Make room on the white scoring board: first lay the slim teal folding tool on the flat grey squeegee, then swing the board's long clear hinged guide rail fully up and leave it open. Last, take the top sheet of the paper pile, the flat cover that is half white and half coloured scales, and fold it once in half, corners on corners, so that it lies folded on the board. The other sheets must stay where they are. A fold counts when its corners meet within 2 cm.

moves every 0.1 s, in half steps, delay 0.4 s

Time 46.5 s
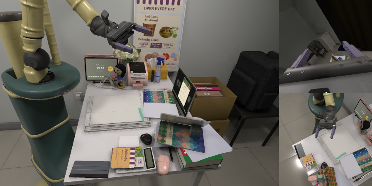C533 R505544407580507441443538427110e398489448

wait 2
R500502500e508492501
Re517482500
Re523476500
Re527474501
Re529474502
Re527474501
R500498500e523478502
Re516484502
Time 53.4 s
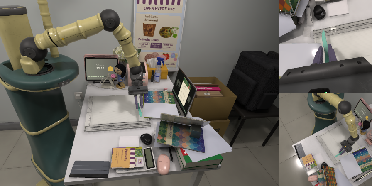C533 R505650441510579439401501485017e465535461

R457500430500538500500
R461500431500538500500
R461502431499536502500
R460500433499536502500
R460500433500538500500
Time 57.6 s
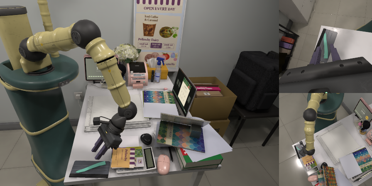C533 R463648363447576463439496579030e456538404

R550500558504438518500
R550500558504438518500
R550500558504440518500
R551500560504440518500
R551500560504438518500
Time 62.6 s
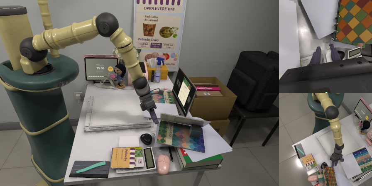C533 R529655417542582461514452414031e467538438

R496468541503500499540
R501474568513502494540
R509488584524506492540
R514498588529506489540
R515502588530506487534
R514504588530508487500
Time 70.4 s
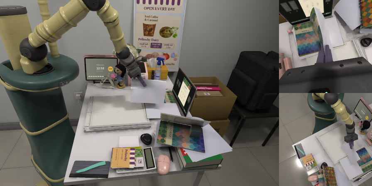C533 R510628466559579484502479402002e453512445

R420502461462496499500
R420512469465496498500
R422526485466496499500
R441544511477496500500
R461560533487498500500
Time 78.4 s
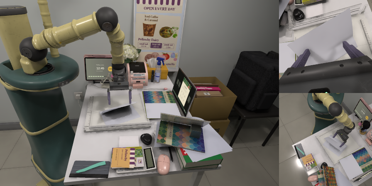C533 R478646450510580441401501485110e464530447

R500500500
hold
R501500498500498500500
R501502490500486500500
R503502480500472500500
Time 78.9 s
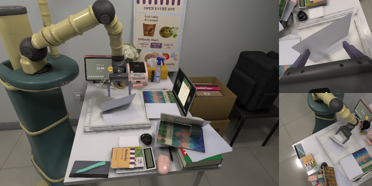C533 R477640455509580441401500485110e462527448

R503502473500464500500
R506506470500464500500
R509518463500472500500
R512530455500482500500
R513542456
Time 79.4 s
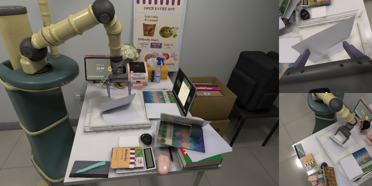C533 R478640452518580442404500471110e461525447

R514548460500498500500e520544469
R513550470
R508548477
R504546489
R503542492
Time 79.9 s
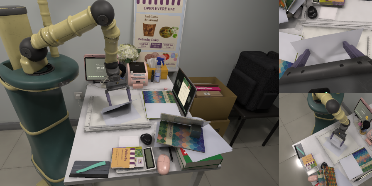C533 R481648442528580447411500454110e464531439

R503538497
R501534496
R501522498
hold
hold
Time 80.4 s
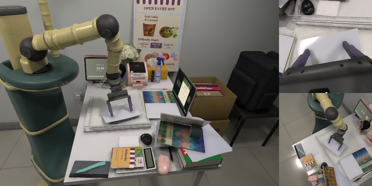C533 R482659437528580447411500454110e468540437

hold
R499508491502510501500
R497508484502518501500
R495508479501522503500
R495508477502524501500
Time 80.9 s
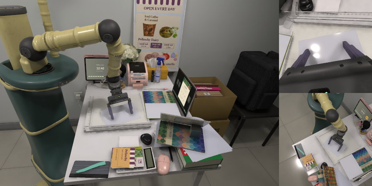C533 R483663437529579446411500453110e469544438

R495508477502524501500
R496508475501524503500e499508478
R497508473502520501500e499510474
R497508471500514500500e499510474
R499508472499508502500e498506480
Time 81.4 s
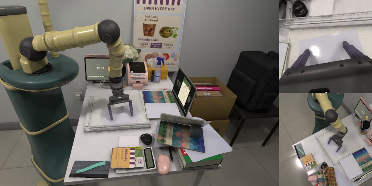C533 R482663433519580443405500469110e469544435

R501508473502504501500
R501508473502502501500
R501508473
R500508481
hold
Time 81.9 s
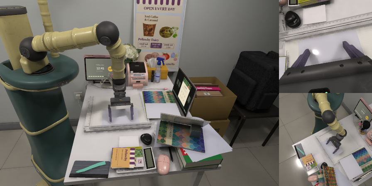C533 R482663427511580441402500482110e468545430

hold
hold
R500508494
R501506490
R501492492
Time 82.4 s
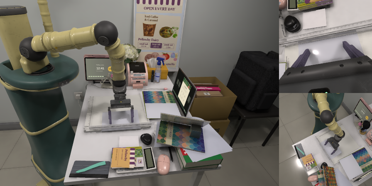C533 R483663423511580441402500482110e467544428

R499476496
R498462499
R497456501
R499446502500502500500
R499440508e479450499
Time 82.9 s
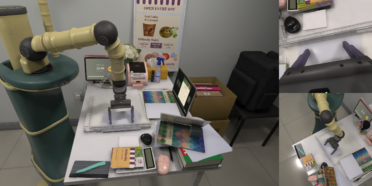C533 R483662421511580441402500482110e466542427

R495454532
R489476560500502500500
R488494576
R486500576498502499500
R489502562499502502500
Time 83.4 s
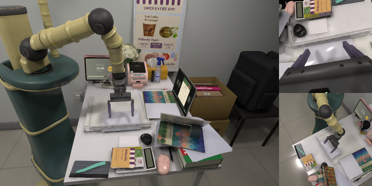C533 R482648423510580441401500483110e462530428

R492502548499502502500
R495502526500502500500
hold
hold
hold
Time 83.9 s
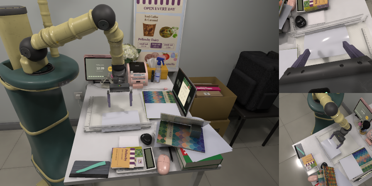C533 R479647441509580441401500485110e464531441

R503520499
R503542499e516540497
R503550499
R503546499
R502540501
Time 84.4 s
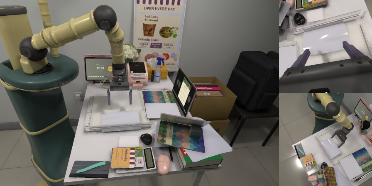C533 R479648443509580441401500485110e465533441

R500536500
R501532498
R500526500
R499516502
hold
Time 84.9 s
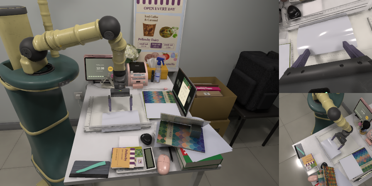C533 R480660443509580440401500486110e469544442

hold
R499486502
R499460502
R499432504e480438484
R497416514e475432493
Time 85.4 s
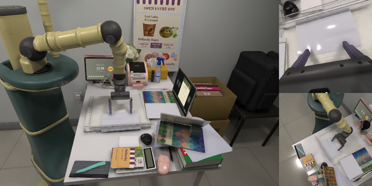C533 R480663443509579440401500486110e470547443

R496420528e475436506
R494434542
R492450540
R496466528
R499482515
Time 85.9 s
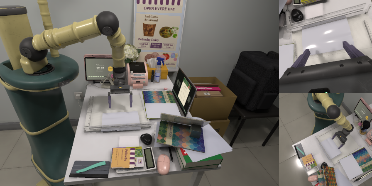C533 R479650444509580441401500485110e466535442

hold
hold
hold
hold
hold
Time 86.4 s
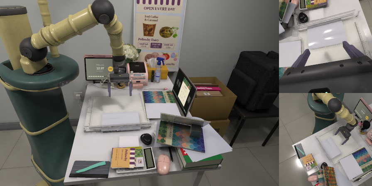C533 R478638453509580441401500485110e462526446

hold
hold
hold
hold
hold
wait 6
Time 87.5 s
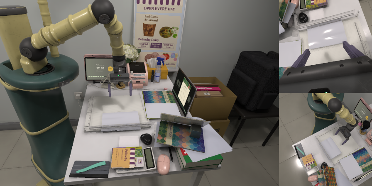C533 R478638453509580441401500485110e462526446

hold
hold
hold
hold
hold
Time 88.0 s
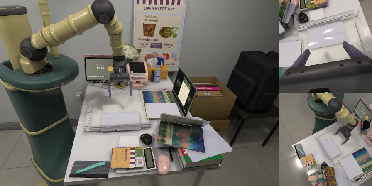C533 R478638453509580441401500485110e462526446

done
